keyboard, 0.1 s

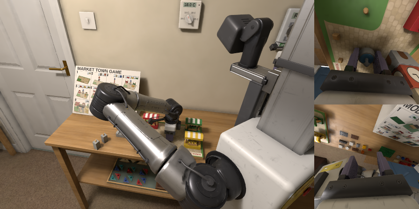R 542 308 688, 0 100 0, 94 0 33, 51. L 76 637 652, -1 100 0, 17 0 99, 39. Base. Camera 676, 1 56 83, 100 -1 0

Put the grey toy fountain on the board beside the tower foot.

L> f1 x8
